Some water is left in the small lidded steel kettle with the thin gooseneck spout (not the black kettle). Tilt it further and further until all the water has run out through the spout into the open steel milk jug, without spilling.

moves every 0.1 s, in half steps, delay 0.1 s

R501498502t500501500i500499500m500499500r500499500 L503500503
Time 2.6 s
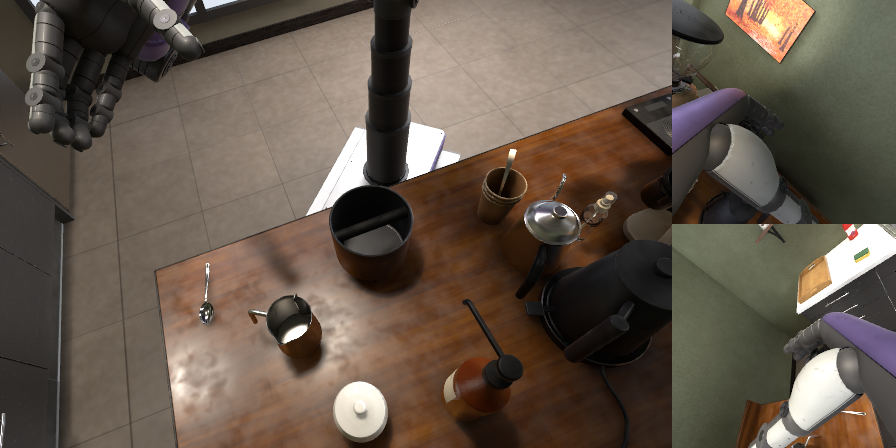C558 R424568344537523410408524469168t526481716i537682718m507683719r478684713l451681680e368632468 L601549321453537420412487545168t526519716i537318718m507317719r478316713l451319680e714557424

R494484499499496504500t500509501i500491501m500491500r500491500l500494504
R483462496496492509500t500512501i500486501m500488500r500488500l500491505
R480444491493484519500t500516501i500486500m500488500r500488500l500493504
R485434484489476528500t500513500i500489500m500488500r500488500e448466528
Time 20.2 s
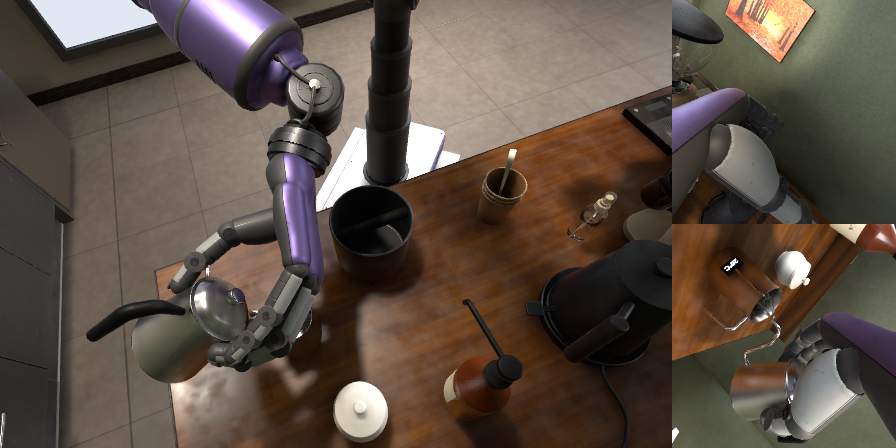C558 R442622291419514443558535427089t527528718i537644719m507643720r478637713l452652691e401554435 L601549321453537420412487545168t526519716i537318718m507317719r478316713l451319680e714557424

R507492506e513528491
R507494506499500506500e511534490
R505494505498500508500e508538492
Re506538493
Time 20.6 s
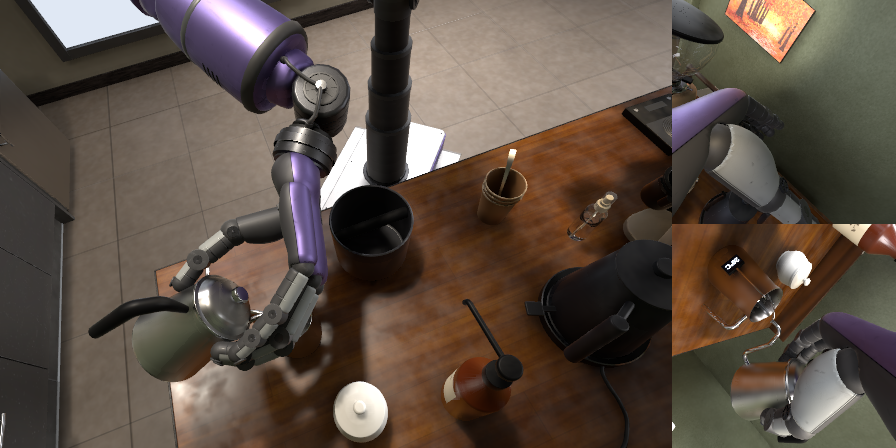C558 R444621291419511443557537426089t526528718i537644719m507643720r478637713l452652691e401558435 L601549321453537420412487545168t526519716i537318718m507317719r478316713l451319680e714557424

R505496505497500505500e508538492
R505490503496500507500t500527496m501489498l500499500e508538492
Re510534492
hold
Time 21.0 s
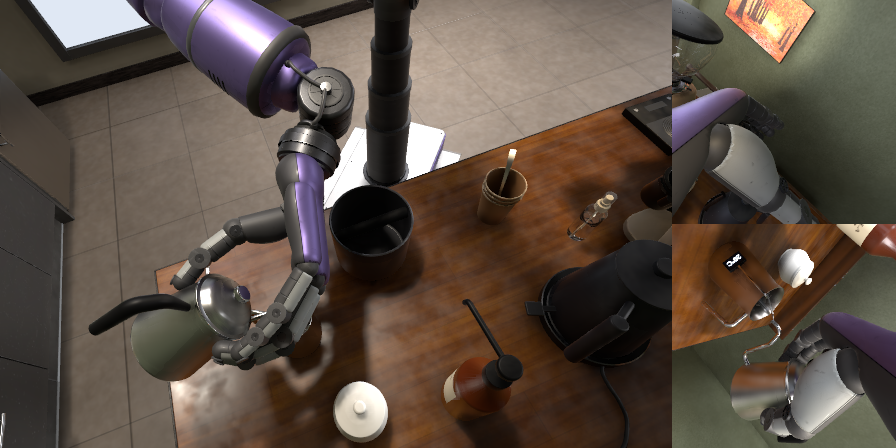C558 R444620291418507443555538426089t527528718i537644719m508643720r478637713l452651691e400562434 L601549321453537420412487545168t526519716i537318718m507317719r478316713l451319680e714557424

R501496502498500501500
hold
hold
hold
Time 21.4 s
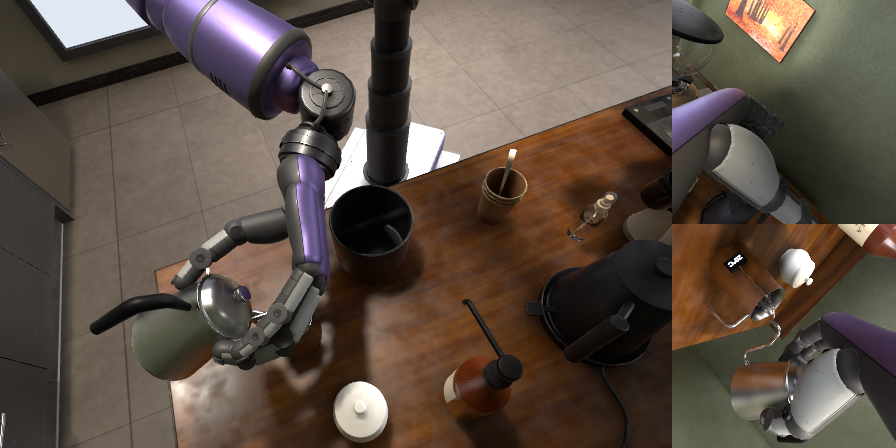C558 R444621291418506443555537425089t527528718i537644719m508643720r478637713l452651691e401563434 L601549321453537420412487545168t526519716i537318718m507317719r478316713l451319680e714557424

hold
hold
R501494504
R503494505
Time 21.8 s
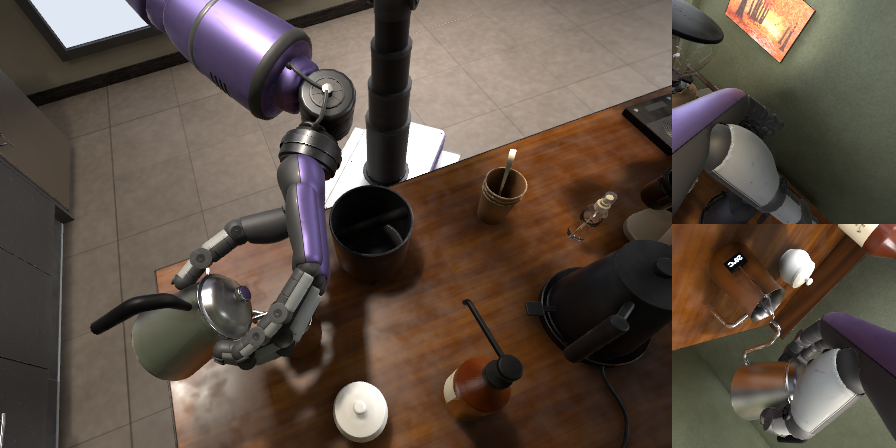C558 R444621291418506443555537425089t527528718i537644719m508643720r478637713l452651691e401563434 L601549321453537420412487545168t526519716i537318718m507317719r478316713l451319680e714557424

R503494505499500504500
hold
hold
R503494503498500501500
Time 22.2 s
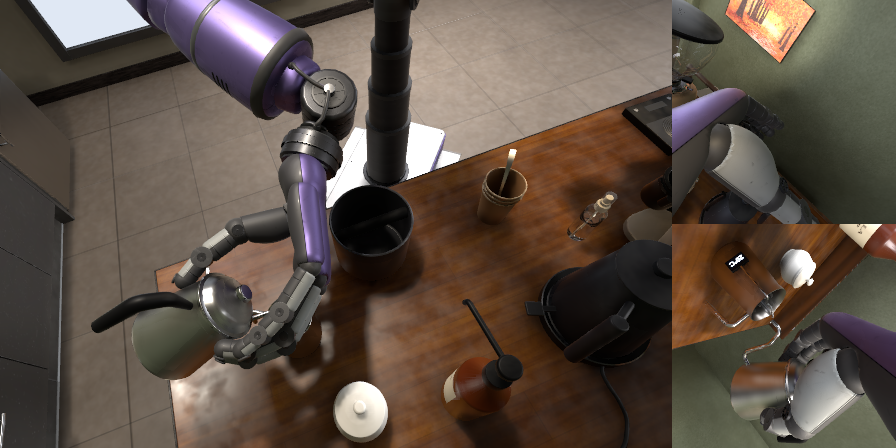C558 R444620291418505443555538425089t527528718i537644719m508643720r478637713l452651691e401563434 L601549321453537420412487545168t526519716i537318718m507317719r478316713l451319680e714557424

Re510526494
Re503536495
R501494504499500504500e503538497
R500502506499500504500e505540495
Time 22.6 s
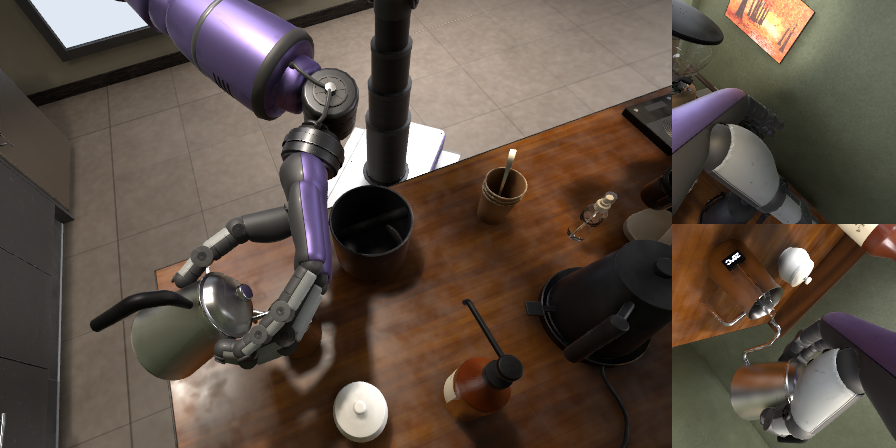C558 R445620291418505443555538425089t527528718i537644719m508643720r478637713l452651691e401565434 L601550321453538420412486545168t526519716i537318718m507317719r478316713l451319680e714557424

Re507526496
R502498507
R505496505499500504500
hold
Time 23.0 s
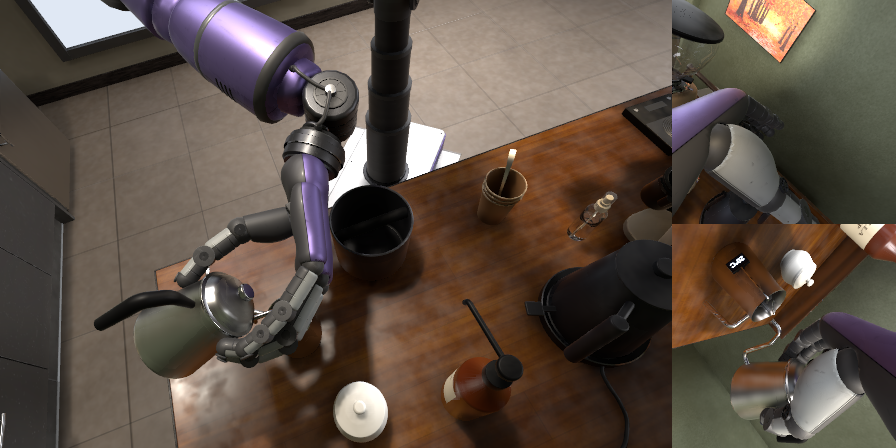C558 R445620292418504443554538425089t527528718i537644719m508643720r478637713l452651691e400569434 L601549321453537420412486545168t526519716i537318718m507317719r478316713l451319680e714557424

R503496503499500504500
R503496505497500503500
R503496505
hold
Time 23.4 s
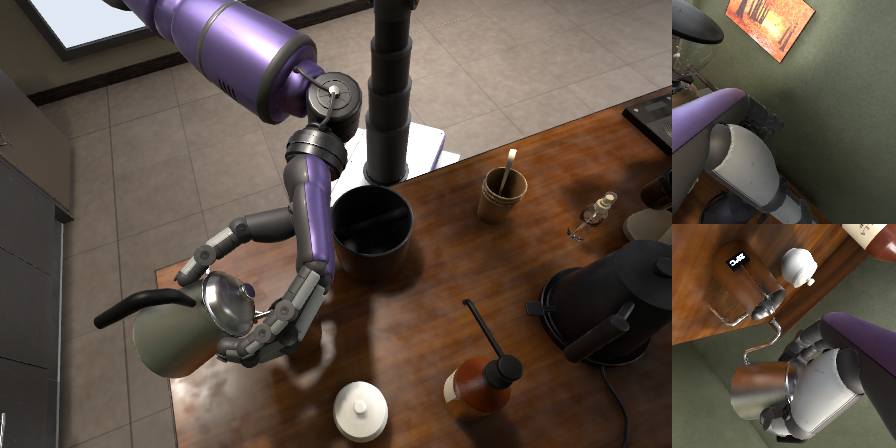C558 R445620292418502443553538424089t527528718i537644719m508643720r478637713l452651691e401569434 L601549321453537420412487545168t526519716i537318718m507317719r478316713l451319680e714557424

R503494503499500504500
hold
hold
R501494504e502530499
